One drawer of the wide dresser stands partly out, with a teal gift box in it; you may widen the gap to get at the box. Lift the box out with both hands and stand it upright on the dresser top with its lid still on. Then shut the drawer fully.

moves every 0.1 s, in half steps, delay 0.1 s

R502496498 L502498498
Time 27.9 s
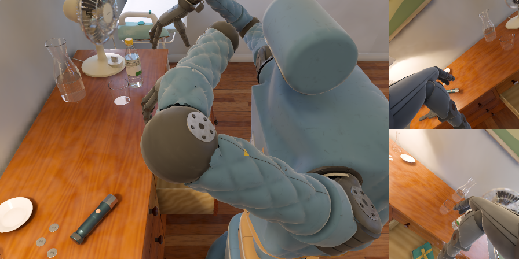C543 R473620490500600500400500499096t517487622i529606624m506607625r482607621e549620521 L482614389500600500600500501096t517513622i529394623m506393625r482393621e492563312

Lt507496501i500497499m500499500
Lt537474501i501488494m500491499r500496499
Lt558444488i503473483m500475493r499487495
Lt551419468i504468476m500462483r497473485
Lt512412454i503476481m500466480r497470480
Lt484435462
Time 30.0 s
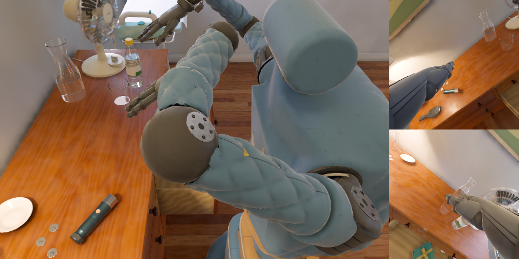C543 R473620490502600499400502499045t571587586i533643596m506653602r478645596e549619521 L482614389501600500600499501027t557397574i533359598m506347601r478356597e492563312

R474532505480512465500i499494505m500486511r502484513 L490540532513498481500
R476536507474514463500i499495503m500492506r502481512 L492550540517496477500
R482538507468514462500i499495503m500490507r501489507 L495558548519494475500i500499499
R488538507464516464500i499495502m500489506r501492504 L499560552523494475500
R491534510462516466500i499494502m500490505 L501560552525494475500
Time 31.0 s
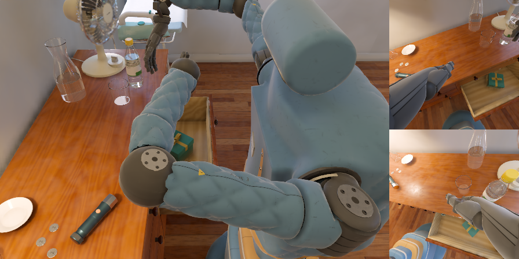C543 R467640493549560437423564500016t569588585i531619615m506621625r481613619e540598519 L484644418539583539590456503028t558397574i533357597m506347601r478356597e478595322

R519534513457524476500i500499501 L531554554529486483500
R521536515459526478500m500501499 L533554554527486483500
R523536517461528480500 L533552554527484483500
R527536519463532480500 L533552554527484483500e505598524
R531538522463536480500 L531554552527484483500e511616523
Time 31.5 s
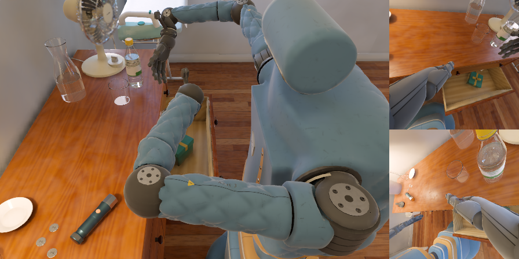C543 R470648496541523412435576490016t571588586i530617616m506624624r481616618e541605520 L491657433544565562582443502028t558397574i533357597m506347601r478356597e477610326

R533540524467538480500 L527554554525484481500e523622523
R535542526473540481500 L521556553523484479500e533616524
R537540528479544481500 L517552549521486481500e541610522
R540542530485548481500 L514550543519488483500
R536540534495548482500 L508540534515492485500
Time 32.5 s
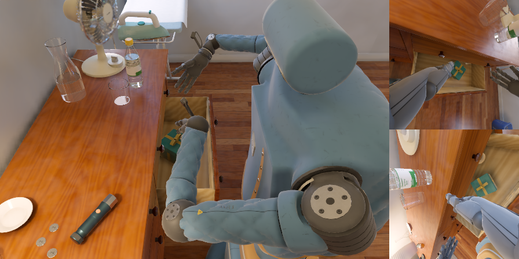C543 R484670515460497408463592514016t571588586i530617616m506624623r481617618e580636514 L499679455544530585563423495028t558397574i533357597m506347601r478356597e489650335

R507508510508514492500
R504500502
R502498498500502500500
hold
hold
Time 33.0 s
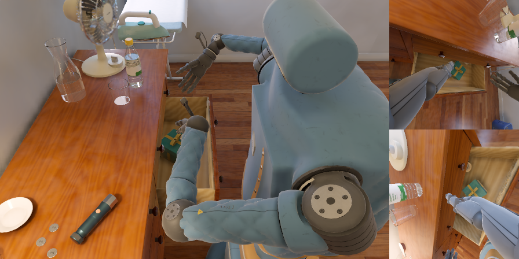C543 R485673518448506415471593524016t571588586i530617616m506624623r481617618e585638512 L499679454543530585563423495028t558397574i533357597m506347601r478356597e489650335

hold
hold
R502494496 L502494496
R502492494
hold
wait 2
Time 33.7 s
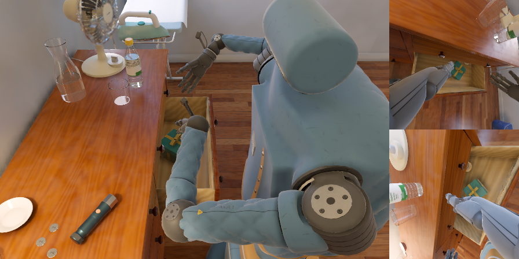C543 R485673518448505415471593524016t571588586i530617616m506624623r481617618e585638512 L499679454543530585563423495028t558397574i533357597m506347601r478356597e489650335

R502500498 L504500498
R502508498e494522496 L504506498e498510502
R502518498e490546491 L502518498e496524504
R502528498e491558489 L500530498e494536504
R500536498e489562489 L500536498e494544504
R500544498500500500500e487564489 L502546498e494550504
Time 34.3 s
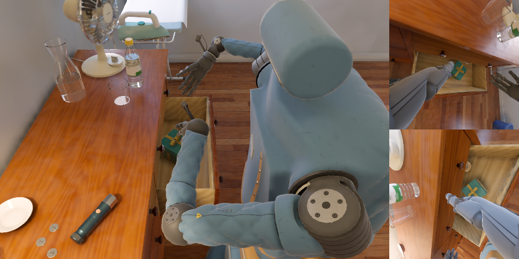C543 R485678518448505415471593524016t571588586i530617616m506624623r481617618e584646510 L499683454543530585563423495028t558397574i533357597m506347601r478356597e488655335

R502546498e487562489 L502548498e494552504
R502542498e488556491 L502542498e492550504
R502536498e488552493 L502536498500500498500e490548503
R502536498e488550493 L502536498e490548503
R502538498e488550493 L502538498e492548504
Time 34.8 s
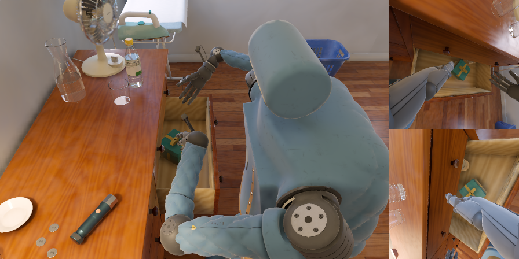C543 R485690518448505415471593524016t571588586i530617616m506624623r481617618e582662507 L499696454544529585563422495028t558397574i533357597m506347601r478356597e486669335

R502536498500500500500e488548493 L502538498e492546504
R502534498e490544495 L502534498e490544503
R502536498e490544495 L502536498e490546503
R500534498e488546495 L500536500e490548505
R502534498e488546493 L502538500e494554506
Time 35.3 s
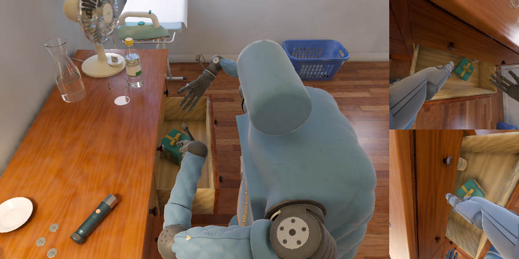C543 R485702518448506415472593523016t571588586i530617616m506624623r481617618e580675504 L499707454544529585562422495028t558397574i533357597m506347601r478356597e484682336

R502536498e488546493 L502536498e500562504
R502536498e488546493 L502536498e502564504
R502538498e488546493 L502538498e502562504
R502536498e488544493 L502536498e498556504
R502532498e488542495 L502534498e492550506
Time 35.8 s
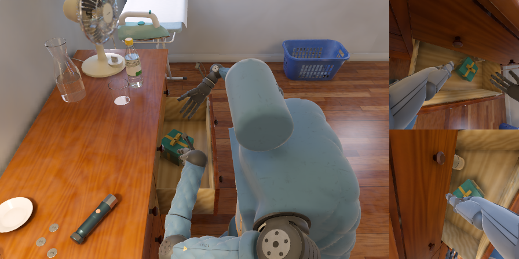C543 R485714518448506415472593523016t571588586i530617616m506624623r481617618e578690501 L499719454544529585562422495028t558397574i533357597m506347601r478356597e483701337

R502534498e488544493 L502534500e490548505
R502534498e488546493 L502536500e490548505
R502528498e488544493 L504530498500500502500e488546507
R502520498e488540495 L502520498e488540507
Re490526495 L502508498e492522506
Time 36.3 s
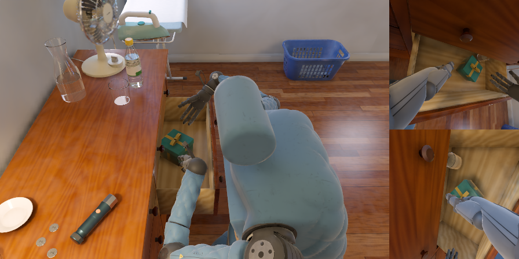C543 R485722517448506415471593524016t571588586i530617616m506624623r481617618e576700500 L499728454543530585563422495028t558397574i533357597m506347601r478356597e481712338

R504498498500500502500
hold
hold
R500500500
hold
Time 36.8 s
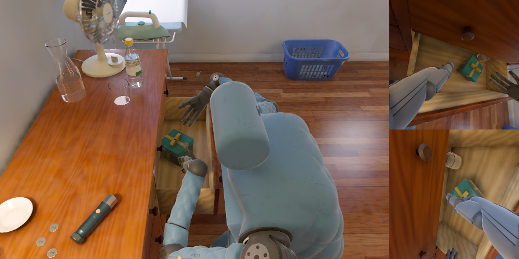C543 R485723517448505415471593523016t571588586i530617616m506624623r481617618e576703499 L499729454543530585563423495028t558397574i533357597m506347601r478356597e480714339

R498506502502500498500 L500502502502498500500
R496522506508504494500 L496506506502496498500
R493536512512508493500 L491510510504492496500
R491546516515510491500 L489514513506490496500
R487554519517512489500 L487518515506490496500
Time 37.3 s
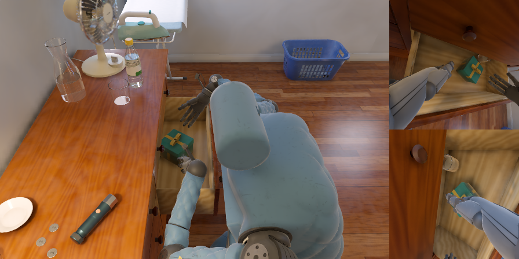C543 R484729519446511417475592529016t571588586i530617616m506624623r481617618e576703499 L497731456541528587562422496028t558397574i533357597m506347601r478356597e481716339

R485560519519512487500 L483518513506488494500
R485562519519514487500 L481518511506488494500
R485560519519514487500 L481518511506488494500
R485558519519512487500 L479516511506488494500e512508503
R485558517519512487500 L480518509504488494500
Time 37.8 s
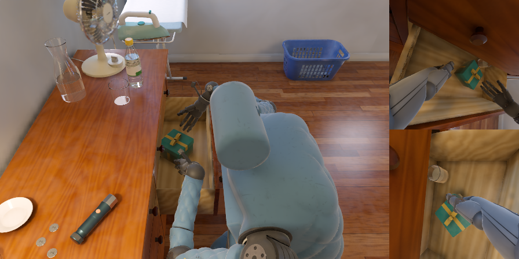C543 R480746525439531427490588545016t571588586i530617616m506624623r481617618e573704499 L492736460533521592559419497028t558397574i533357597m506347601r478356597e486720340

R485556515517512489500 L478518507504488496500
R485554513515512489500 L476518505506488494500
R486550507515510491500 L474518503506488494500
R488546501512508493500 L474518501506488494500
R488540495 L476514501506490496500
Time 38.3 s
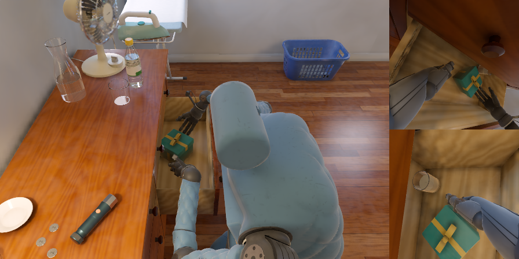C543 R475763530437547438504581558016t571588586i530617616m506624623r481617618e569706501 L485741462524514596554416499028t558397574i533357597m506347601r478356597e490723340

R489534487504502498500 L480512501504492496500
R487522479 L488506499502494498500e500500502
R487508473500498500500
R487500471500496500500 L500498498
R486498467500494500500
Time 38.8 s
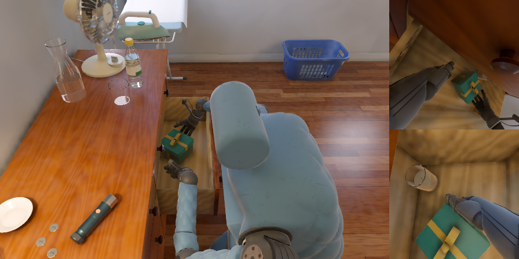C543 R471771526437551441506579561017t571588586i530617616m506624623r481617618e566710500 L480744463518511598552415500028t558397574i533357597m506347601r478356597e491725340

R484498461500490500500
R482496455500486500500
R483496449500484500500e488498507
R483496447500484500500e488498507
R485496447500486500500
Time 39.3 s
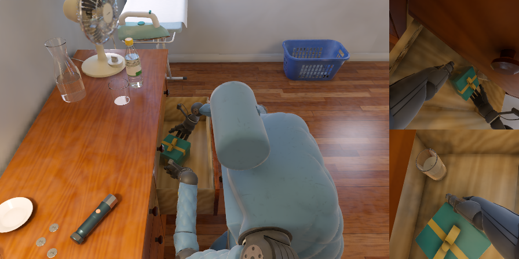C543 R467772515444551435500579561017t571588586i530617616m506624623r481617618e565710500 L480744463518511598552415500028t558397574i533357597m506347601r478356597e491725340

R485496445500486500500
R487496445500484500500
R491496447500484500500
R492496454500486500500
R494496464500490500500
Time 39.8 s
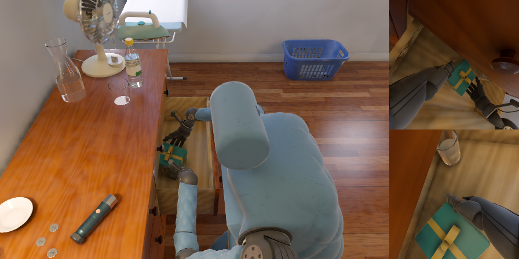C543 R463772501454551428492579561017t571588586i530617616m506624623r481617618e563711501 L480744463518511598552415500028t558397574i533357597m506347601r478356597e491725340

R497496478498494500500
R501496490
hold
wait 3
R502498500
hold
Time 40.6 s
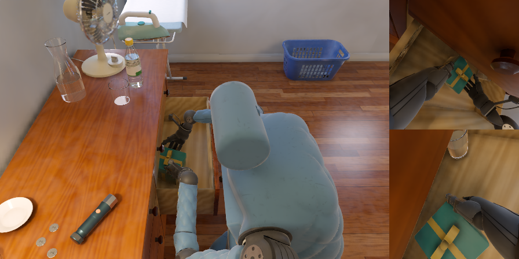C543 R462771495458551425489579560017t571588586i530617616m506624623r481617618e562711501 L480744463518511598552415500028t558397574i533357597m506347601r478356597e491725340

hold
hold
L494510504500502502500
L486524507498506504500
L481530509498506506500
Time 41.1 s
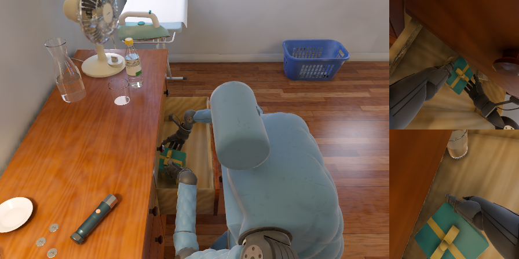C543 R462772496457550425489579560017t571588586i530617616m506624623r481617618e562711501 L479746464519511598553415500028t558397574i533357597m506347601r478356597e491724340

L481528509498506506500
L481526509498506506500
L483524509498504504500
L488522507e493488516
L492518506
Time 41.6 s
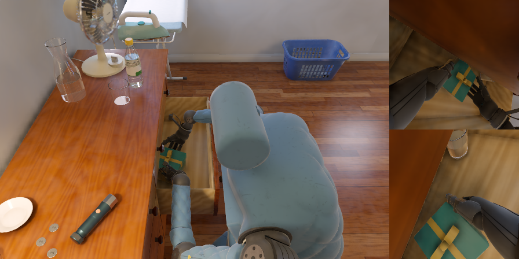C543 R462772496457551425489579560017t571588586i530617616m506624623r481617618e562711501 L474755467523514596556417498028t558397574i533357597m506347601r478356597e490722344

L492514508
L494512508
L494512506
L496510506
L500504508
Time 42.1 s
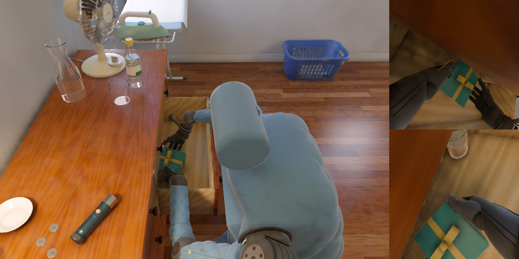C543 R462772496457550425489579560017t571588586i530617616m506624623r481617618e562711501 L472759469523514596556417499028t558397574i533357597m506347601r478356597e490720347

L503500510
R502494498500502500500 L506498508e513504513
R506494498500504500500 L504498504e516506509
R510494497500506498500 Le510502505
R510494495500510496500
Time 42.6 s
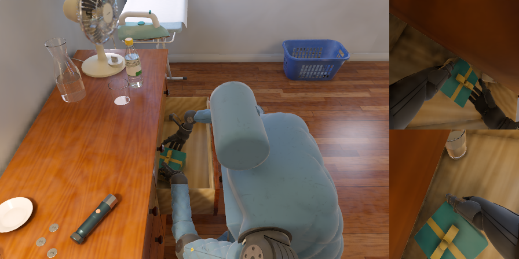C543 R463771495456551426490579560017t571588586i530617616m506624623r481617618e562711500 L472760471523514596556417499028t558397574i533357597m506347601r478356597e493721350

R510494493500510496500
R510494493498508496500
R505494488500506498500 L504496500
R497494482500502500500 L504496502
R495496482
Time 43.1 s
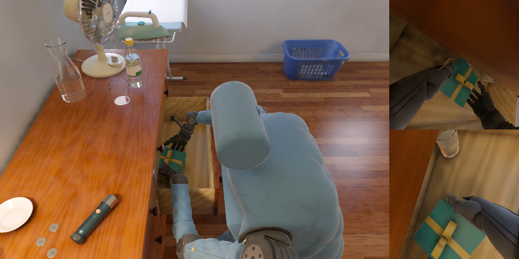C543 R464771493452552429497580560017t571588586i530617616m506625623r481617617e565711499 L472760471523514596556417499028t558397574i533357597m506347601r478356597e493721350

R495496482r500499501 L504494502i500503503m500501501
R497488486m500497501 L504486502502502500500i500503502r500499499
R501480490r500497502 L508478502i500502502m500502502r500499499
R509480490498498502500i500498501m500495502 L518478501i500501500m500502503r500499499
R519482487498496502500r500495502 L528480497504498498500m500502503
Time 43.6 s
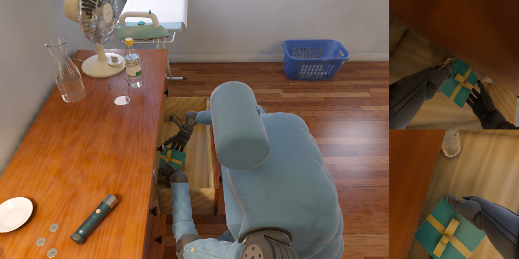C543 R464768491453553429497579561018t571588586i530618616m506626622r481619617e565711499 L472758471522515596557418500029t558397574i533356595m506346599r478354595e493721350

R533480484498494500500m500495503 L542478492506498498500
R541474484498490500500i500498501m500495503 L553472489510500499500i500500501m500503504
R545466484496488502500m500495503r500495502 L557464485514500497500i500500501e520528471
R543458486496488502500 L555456483518502495500i500501502m500505505e516524469
R541450490498488500500i500498500m500494502 L551450483520504495500i500504504m500505506e514522469
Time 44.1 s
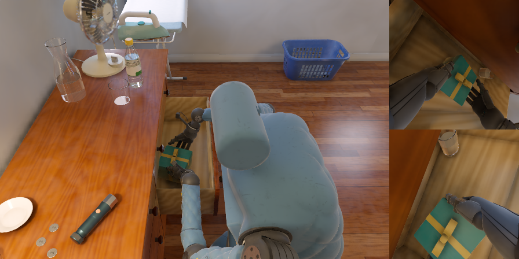C543 R474762489458553426493579560017t571588586i530616617m506625623r481617617e573707498 L483752467520510598556417497030t558397574i534355594m506344599r478354595e498727345

R536442492498488500500m500494502 L549442485522506495500m500505506
R532436494496488502500 L545438484526508495500i500503503m500505506
R528432493496486502500 L541432482528510495500i500503503
R524426493496486500500r500496502 L537428482530512498500i500503504m500504505e498508470
R520420495496486500500i500501500 L533424484532510498500m500505505e493504474
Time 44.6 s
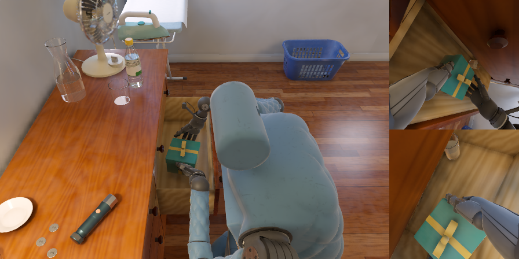C543 R483745489467553422486579560016t571588586i530615616m506624623r481617617e581697498 L495734461525489596552418477028t558397574i533359597m506346600r478354595e502733334

R514422495496486500500m500494503 L527426485528510497500m500504505e495502480
R509428490496488502500 L521432487526508499500i500500501m500504504e497502484
R501442488496490502500 L515444489520504499500m500505505e497500490
R499456488496490500500r501495503 L508458492514502499500m500504504e498500496
R499474490m500493503 L506474498i500498497m500505505
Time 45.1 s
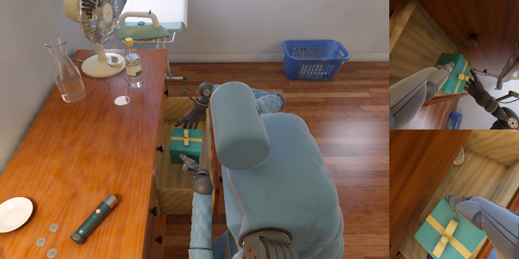C543 R485729488474554420481579559017t571588586i530616616m506625623r481618617e581693500 L499720457527475593550422464027t558397574i533359599m506347601r478354595e502734330

R501490490r501494503
Lm500505505
Rm500493503 Lm500505506
Rr501494502 Lm500506506
R500488492e498498502 L504486504m500505506e494488502
R500476492494500502500m500492503r501493502e496494502 L506472504506504502500m500505505e494472500
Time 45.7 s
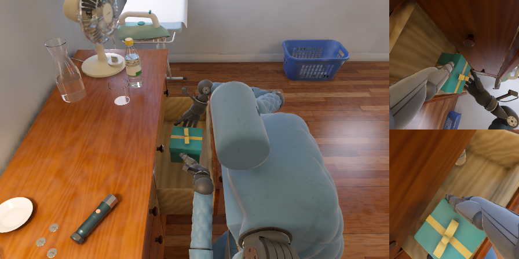C543 R485728488475554419480579558017t571588586i530616616m506625623r481617618e580693502 L499718457527474593550422463027t558397574i533359599m506347602r478354595e503735330

R502462492e496486502 L506458504e496456500
R505452490496500502500e496480506 L506450504m500504505e498448500
R503444490m500493503e494476508 L506442504m500505505e496444502
R501446490e491474510 L504442504m500504505e494444500
R501452490e491472510 L504448504i500498497e496446500
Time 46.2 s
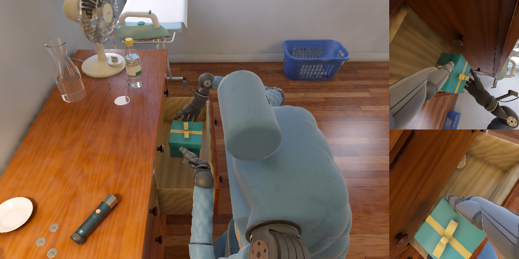C543 R485717488474553419479579558016t571588586i530616616m506624623r481616618e580688502 L499708457527474593551422463027t558397574i533359599m506347602r478354595e503724330

R501456490e494472508 L504454504i500500499e498448498
R501458490e494470508 L506454504i500499498e498448498
R501460490e496470506 L506456504i500498497e498448498
R501460490e494470506 L506458504m500504504e498448498
R501456490r500495503e494470506 L504456504i500497496e498446500
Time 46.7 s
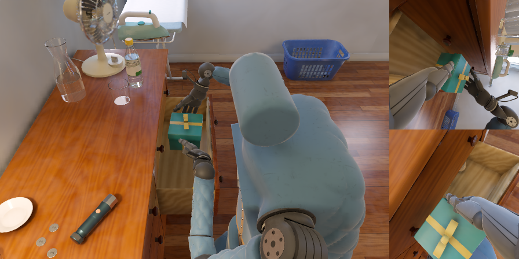C543 R485706488474553419479579558016t571588586i530616616m506624623r481616617e580680504 L499696457527474593551422463026t558397574i533360600m506347602r478354595e503710330

R503456490e494470506 L504452504i500497495e498444500
R503458490e494470504 L504454502i500496495e498444500
R501456490e492470504 L504454502i501496494e498444500
R500460492r501494502e492470504 L504458504i500496494e498444500
R500470492496498500500m500492504e494472500 L504468504e500446500
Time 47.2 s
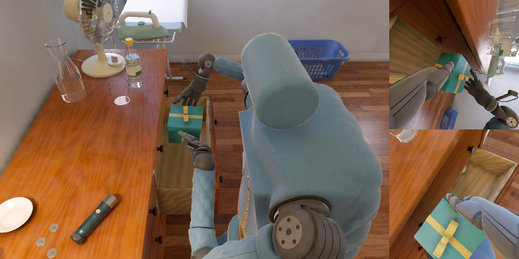C543 R485693488474553419479579558016t571588586i530616616m506624623r481617618e579669505 L499684457527474593551422463028t558397574i533358598m506347601r478354595e504693329

R501484490496498498500e492488498 L504480504506504498500i500498498e500464500
L504492502e496486502
Li500498498e494498502
Rm500492503 Li500498498m500505506
hold
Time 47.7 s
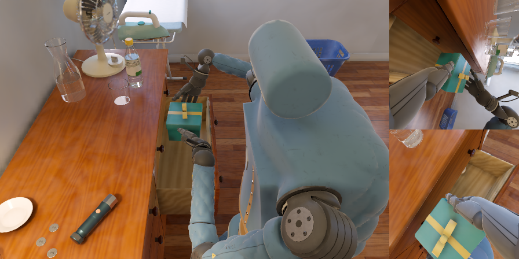C543 R485691488475553419480579558016t571588586i530616616m506624624r481616618e578668505 L499682457527474593550422463029t558397574i533357596m506347601r478354595e505689328

hold
Li500501500
R503494490 L506488504i500501501
R507484486 L510478499i500501501
R509470478 L514464493506502500500
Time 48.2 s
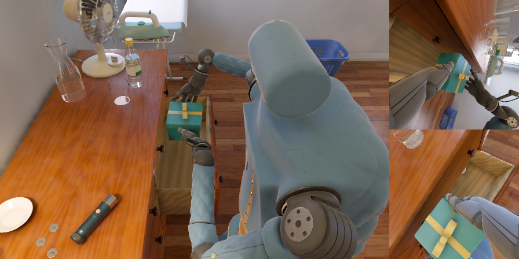C543 R485690488475553419480579558016t571588586i530616616m506624624r481616618e578668505 L499681456527474593550422463029t558397574i533356595m506347601r478354595e504689328

R512454471 L517450485i500501501m500505505
R512438465 L517434479e486490491
R510422458 L515418473508502500500m500505505e476484491
R507412452496496500500m500493502 L512408467e474480491
R499408446r500496502 L504406460506502500500e474480491
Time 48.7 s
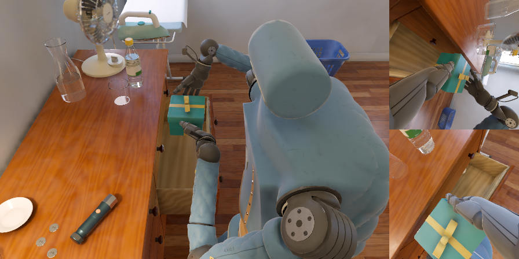C543 R487675481475554419480579558016t571588586i530616616m506623624r481616618e576665507 L502666450526474593551422464028t558397574i533357596m506347601r478354595e502688326

R489408443 L494406458506502500500e480484493
R477414443494496502500 L482410457508500500500e486488495
R465420442494494502500 L470414456e490492495
R451428441 L458426456506500500500e481482487
R439436443496496500500m500493503 L446436455
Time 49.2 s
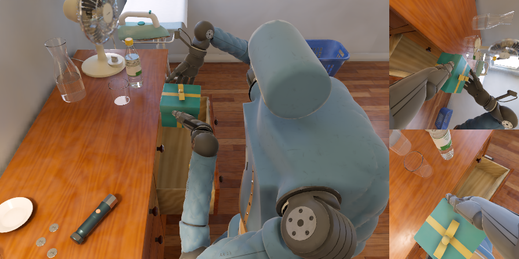C543 R481653468477553419478579558016t571588586i530616616m506624623r481617618e561651517 L496644437524474594552422465028t558397574i533357596m506348602r478354595e497684324

R429448444496496500500 L434446456508500500500
R421462446496496500500r500494503 L426458460508500500500
R415474449m500493504 L422472464506500500500m500504504e469462448
R412484453494496502500 L418484466506500500500e473462446
R410496457 L413496469506500500500e486476455
